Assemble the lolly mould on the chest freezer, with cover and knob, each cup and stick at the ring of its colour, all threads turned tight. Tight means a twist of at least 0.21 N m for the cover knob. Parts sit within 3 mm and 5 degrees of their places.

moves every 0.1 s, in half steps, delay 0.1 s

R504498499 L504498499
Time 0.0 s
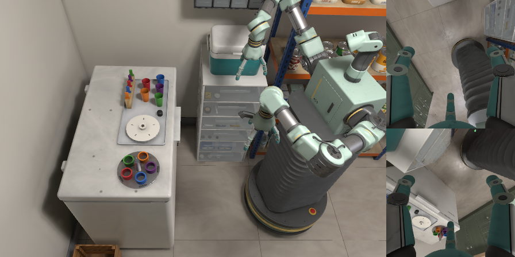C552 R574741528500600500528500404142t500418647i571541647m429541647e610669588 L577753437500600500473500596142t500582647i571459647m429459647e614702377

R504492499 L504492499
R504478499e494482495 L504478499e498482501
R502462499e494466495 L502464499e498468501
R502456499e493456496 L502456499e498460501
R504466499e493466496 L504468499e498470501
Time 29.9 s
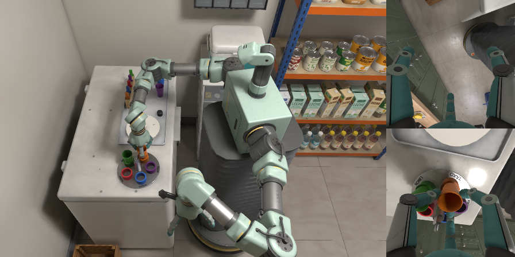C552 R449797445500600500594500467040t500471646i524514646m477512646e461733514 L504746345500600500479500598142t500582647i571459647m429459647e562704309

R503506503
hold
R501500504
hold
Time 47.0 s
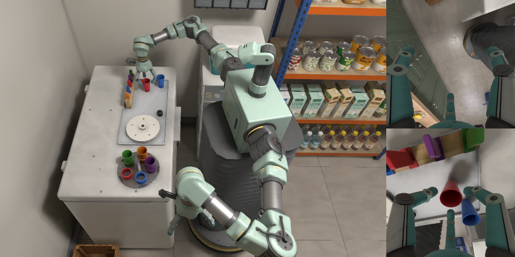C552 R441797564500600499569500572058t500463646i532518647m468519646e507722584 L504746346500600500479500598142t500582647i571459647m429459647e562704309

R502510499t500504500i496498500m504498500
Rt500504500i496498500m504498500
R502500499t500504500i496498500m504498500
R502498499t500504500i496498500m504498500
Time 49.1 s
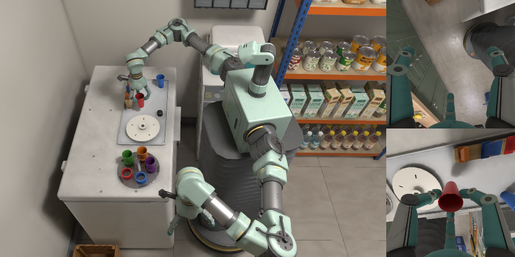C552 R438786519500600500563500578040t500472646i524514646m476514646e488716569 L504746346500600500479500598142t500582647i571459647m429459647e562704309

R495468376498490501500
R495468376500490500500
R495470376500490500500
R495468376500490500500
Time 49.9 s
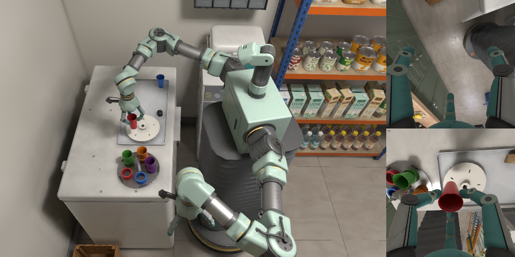C552 R435776474500600500553500585040t500472646i524514646m476514646e468709537 L504746345500600500479500598142t500582647i571459647m429459647e562704309

R496472378500490500500
R495476376500490500500
R495480376499490502500
R495492376498492501500
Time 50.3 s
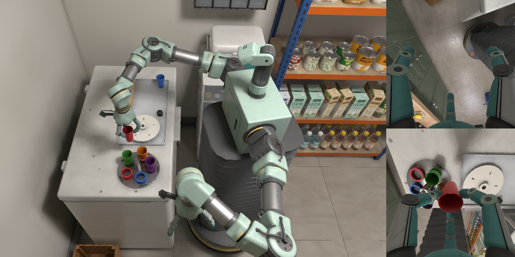C552 R434771452500600500547500588040t500472646i524514646m476514646e463706517 L504746345500600500479500598142t500582647i571459647m429459647e562704309

R494508379498492501500
R495536391500492500500
R496560407501492502500
R499578440i490495497m511494496
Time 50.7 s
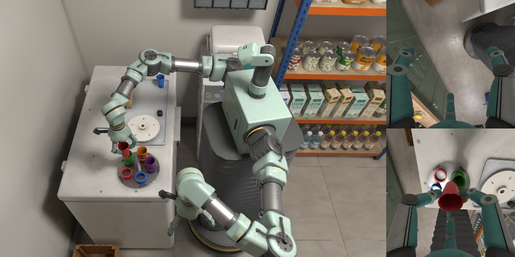C552 R433772430500600500542500591040t500472646i524514646m476514646e462707494 L504746345500600500479500598142t500582647i571459647m429459647e562704309

R499578469
R500562494
R502542501
R503520503498500501500
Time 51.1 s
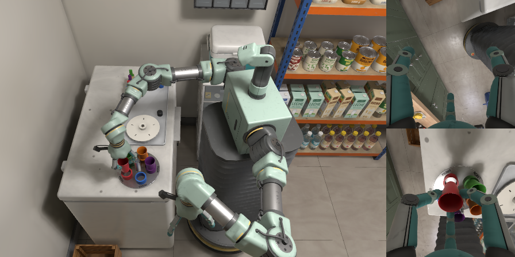C552 R432786421500600500540500591040t500472646i524514646m476514646e462717485 L504746345500600500479500598142t500582647i571459647m429459647e562704309

hold
hold
hold
hold
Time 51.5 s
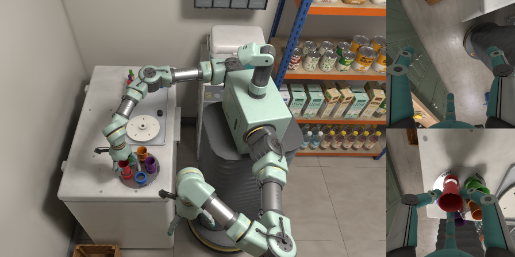C552 R432789421500600500540500591040t500472646i524514646m476514646e462719485 L504746345500600500479500598142t500582647i571459647m429459647e562704309

hold
hold
R502498506
R502498508
hold
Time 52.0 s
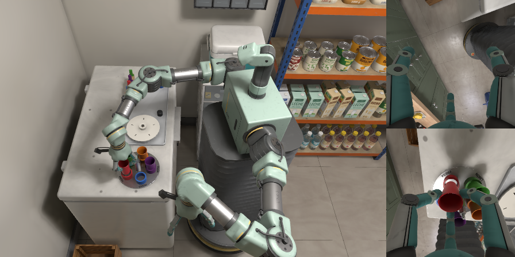C552 R432789421500600500540500591040t500472646i524514646m476514646e462719485 L504746345500600500479500598142t500582647i571459647m429459647e562704309

hold
R503496503
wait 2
R503504503
R502514501
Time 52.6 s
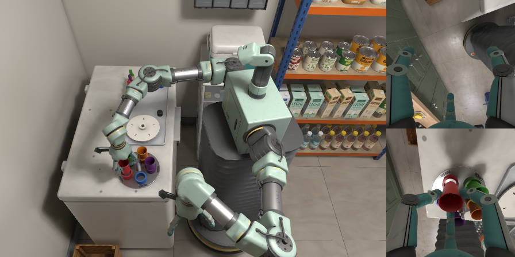C552 R432789422500600500540500591040t500472646i524514646m476514646e462718485 L504746345500600500479500598142t500582647i571459647m429459647e562704309

R502528501
R502536501
R503538503
R503536503
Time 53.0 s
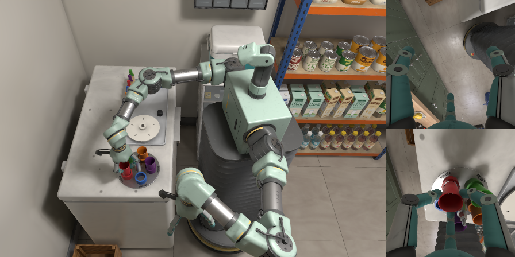C552 R432795422500600500540500591040t500472646i524514646m476514646e462721485 L504746345500600500479500598142t500582647i571459647m429459647e562704309

R503524503
R502516501
hold
hold
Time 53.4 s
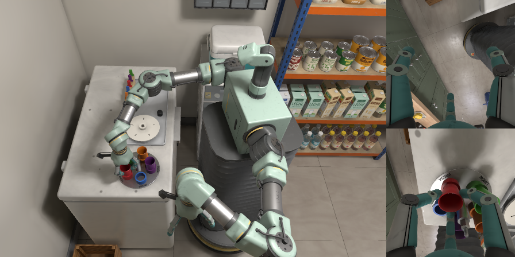C552 R432799422500600500540500591040t500472646i524514646m476514646e462725485 L504746345500600500479500598142t500582647i571459647m429459647e562704309

R503498503
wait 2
Rt500506498i492496497m508496497
R503500503t500502499i497498499m503499499
Rt500499500i501500500m499500500
R503498503t500498500i502501500m498501500
R501488504t500497500i503502500m497502500
R501474504t500496500i503502500m496502500
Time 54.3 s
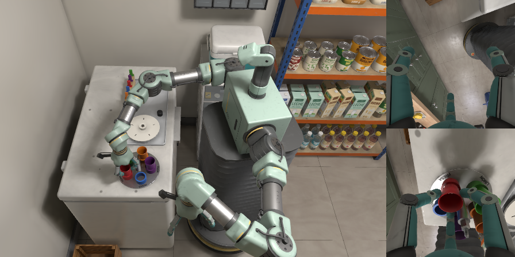C552 R432799422500600500540500591043t500471646i526514647m474515646e462725484 L504746345500600500479500598142t500582647i571459647m429459647e562704309

R501448504t500489500i510506500m491506500
R504426505m492505500
R507400517m494504500
R508386535
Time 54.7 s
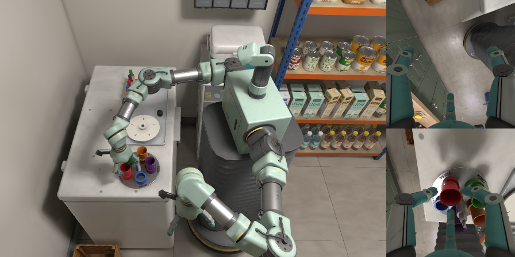C552 R432792422500600500540500591061t500461646i534519647m467519646e462720485 L504746345500600500479500598142t500582647i571459647m429459647e562704309

R513396567i501501500
R520422596
R525460620
R525488630e501494627
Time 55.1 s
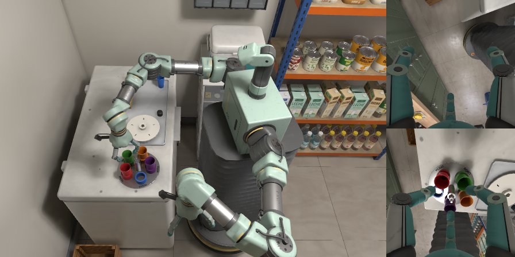C552 R434775431499600500540501591067t500459646i536521647m464521646e461708497 L504746345500600500479500598142t500582647i571459647m429459647e562704309

R527508634e508508627
R527514634e515512625
R527516634e523512622
R526516632
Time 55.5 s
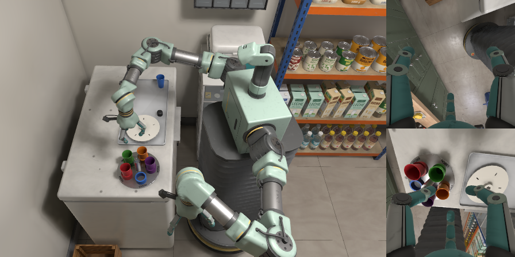C552 R438775454499600499540501591067t500459646i536521647m464521646e463707521 L504746346500600500479500598142t500582647i571459647m429459647e562704309

R527516634
R527518634
R527516634
R526514632
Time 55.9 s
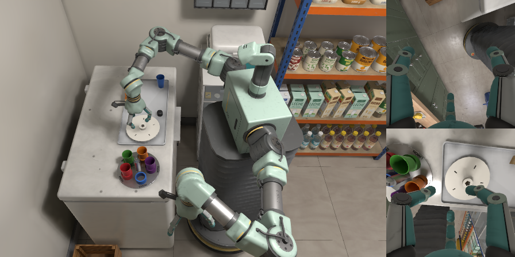C552 R443778478500600499540501591067t500459646i536521647m464521646e470709543 L504746345500600500479500598142t500582647i571459647m429459647e562704309

R527516634
R527516634
R526516632
R526516632
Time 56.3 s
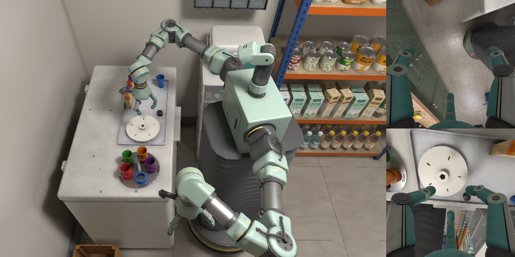C552 R448781501500600499540501591067t500459646i536521647m464521646e482712563 L504746346500600500479500598142t500582647i571459647m429459647e562704309

R526516632
R526516632
R526514632
R526516632
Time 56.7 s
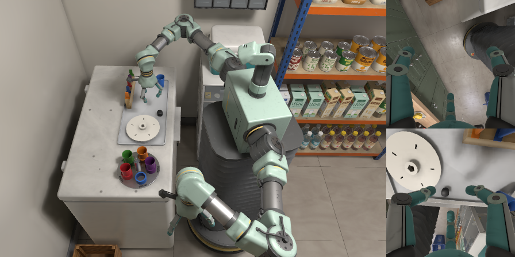C552 R452784525500600499540501591067t500459646i536521647m464521646e499715578 L504746346500600500479500598142t500582647i571459647m429459647e562704309

R526514632
R526516632
R526514632
R527516628
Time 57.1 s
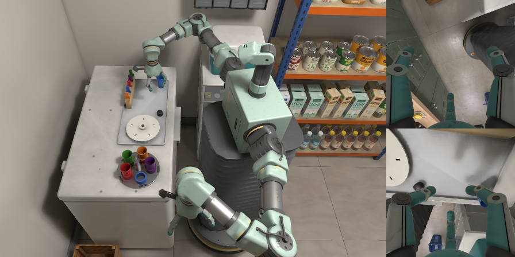C552 R457787549500600499540501591067t500459646i536521647m464521646e515720588 L504746346500600500479500598142t500582647i571459647m429459647e562704309

R523512614
R521512594
R514512563
R510516533
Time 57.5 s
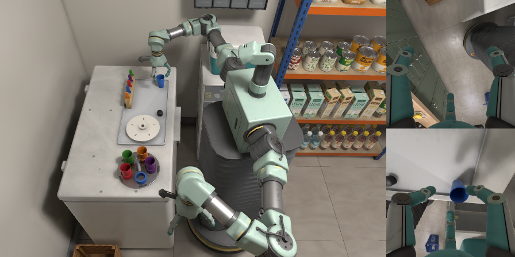C552 R461790570500600499540501591067t500459646i536521647m464521646e527723592 L504746346500600500479500598142t500582647i571459647m429459647e562704309

R503512512
hold
hold
hold
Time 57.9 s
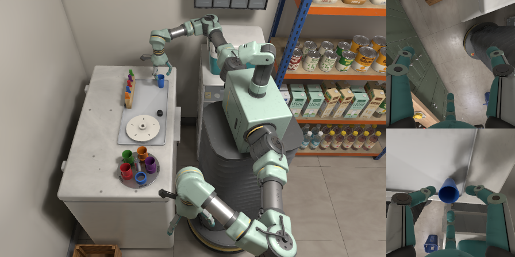C552 R461793574500600499540501591067t500459646i536521647m464521646e529724592 L504746346500600500479500598142t500582647i571459647m429459647e562704309

hold
hold
R503496495
R502496493
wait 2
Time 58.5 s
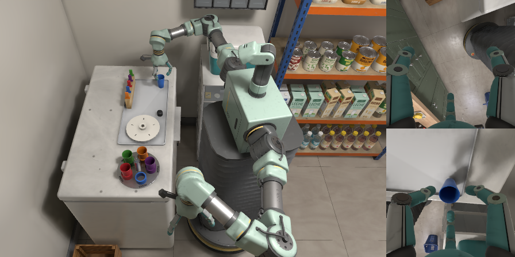C552 R462793574500600500540500591067t500459646i536521647m464521646e529724592 L504746346500600500479500598142t500582647i571459647m429459647e562704309

hold
R502508499t500502500i498499500m502499500
R501518498t500504500i496498500m504497500
R501526498i496498500
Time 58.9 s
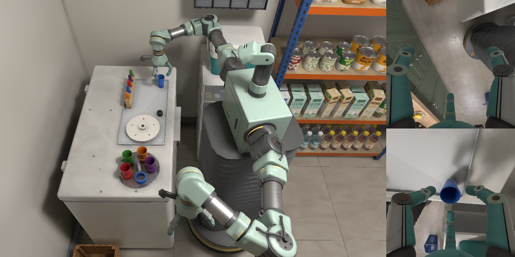C552 R461794573500600499540500591065t500460646i535520647m465520646e529724592 L504746346500600500479500598142t500582647i571459647m429459647e562704309

R501524498t500504500i496498500m504497500
R501520498t500504500i496497500m504498500
R501516498t500504500i496497500m504498500
R502510499t500504500i496497500m504498500
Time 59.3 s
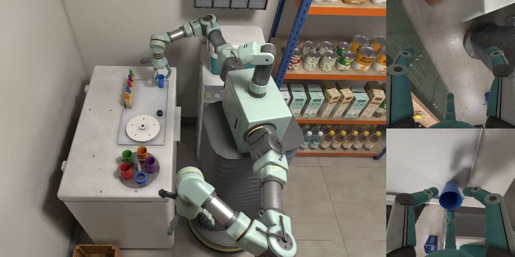C552 R461798573500600500541500591054t500465646i531517647m470517646e528724592 L504746346500600500479500598142t500582647i571459647m429459647e562704309

R502506499t500504500i495498500m504498500
Rt500504500i495498500m504498500
Rt500504500i495498500m504498500
Rt500504500i496497500m504498500
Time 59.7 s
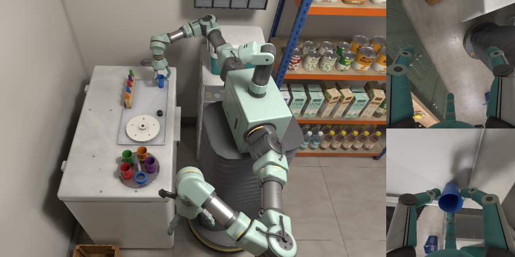C552 R461800573500600500540500591044t500470646i526515647m474515646e527724592 L504746346500600500479500598142t500582647i571459647m429459647e562704309

Rt500504501i500500499m499500500
Rt500501500i496498499m503498499
R502496499t500504498i492495497m508496497
R502484493t500507497i487493495m513493495
R501472481t500508497
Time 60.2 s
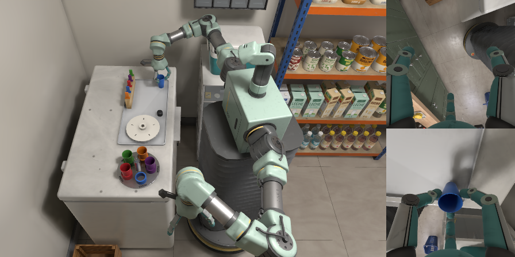C552 R461800573500600500540500591041t500471647i525514647m475514646e527724592 L504746346500600500479500598142t500582647i571459647m429459647e562704309

R498464451m511494496
R495464418
R495464389500498500500
R493464375500496500500i489494496m511495496e435478477 Le496502501
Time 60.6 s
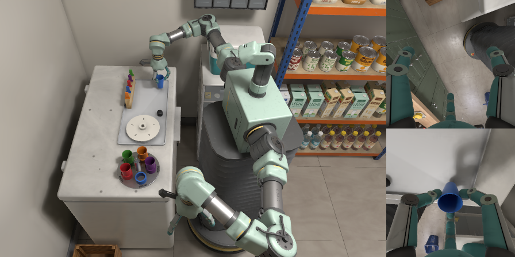C552 R461795566500600499540501591040t500472646i524514646m475514646e525723591 L504746346500600500479500598142t500582647i571459647m429459647e562704309

R494464371500496500500
R493462369500496500500
R495464370
R493464369500496500500
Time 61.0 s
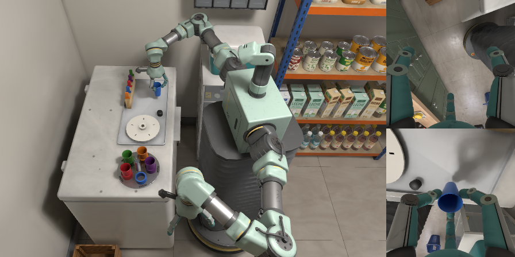C552 R459789543500600500538500592040t500472646i524514646m475514646e514719587 L504746346500600500479500598142t500582647i571459647m429459647e562704309

R494464371500496500500
R493464369498494501500
R494464371e409466422
R494464371498496501500
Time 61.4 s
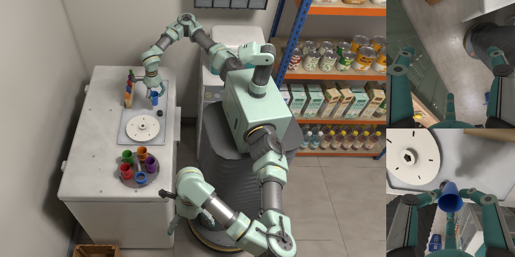C552 R457783520500600501536500593040t500472646i524514646m475514646e497714577 L504746346500600500479500598142t500582647i571459647m429459647e562704309

R494462371500496500500
R494464371500494500500
R494464371
R494464371498494501500
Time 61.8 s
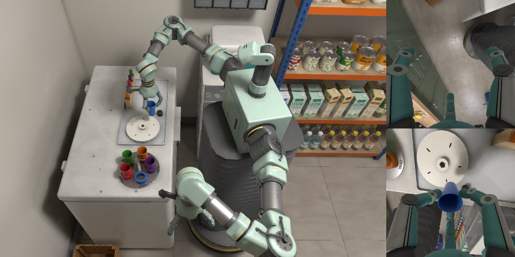C552 R455777497500600500533500594040t500472646i524514646m475514646e482708561 L504746346500600500479500598142t500582647i571459647m429459647e562704309

R494464371
R492464371498494501500
R492464371
R492464371500496500500
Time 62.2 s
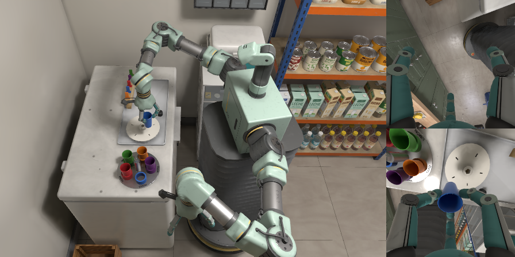C552 R453771473500600500531500595040t500472646i524514646m475514646e470704541 L504746345500600500479500598142t500582647i571459647m429459647e562704309

R494466371500496500500
R494468371500496500500
R494476371498494501500
R492488371
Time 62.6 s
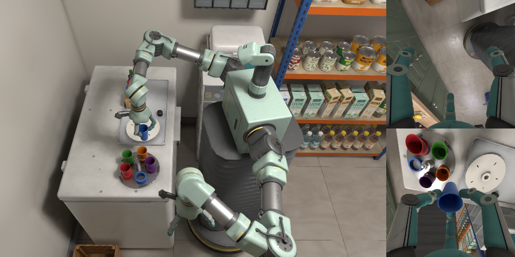C552 R452766450500600501528499596040t500472646i524514646m475514646e464700519 L504746345500600500479500598142t500582647i571459647m429459647e562704309

R493510375498496501500
R493532381498496501500
R494564402
R497590426
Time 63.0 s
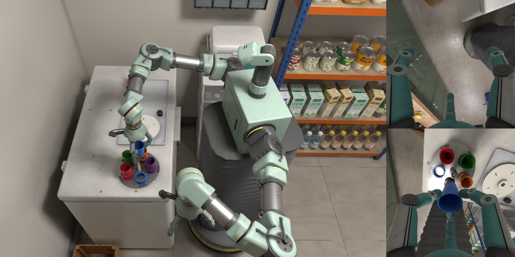C552 R450766427500600500526500597040t500472646i524514646m475514646e463701496 L504746345500600500479500598142t500582647i571459647m429459647e562704309

R498600459498498501500
R501592481
R499568498
R503546503
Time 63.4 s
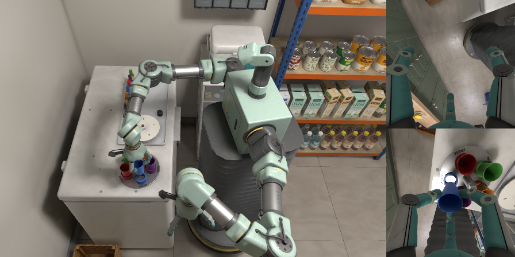C552 R449783416500600500524500597040t500472646i524514646m475514646e463713485 L504746345500600500479500598142t500582647i571459647m429459647e562704309

R503522503
hold
hold
hold
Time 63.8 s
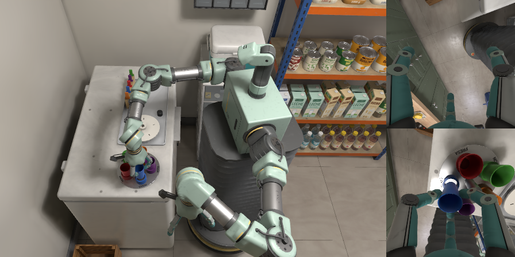C552 R449789416500600500524500597040t500472646i524514646m475514646e462717485 L504746345500600500479500598142t500582647i571459647m429459647e562704309

hold
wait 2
R502496506
R500496508
hold
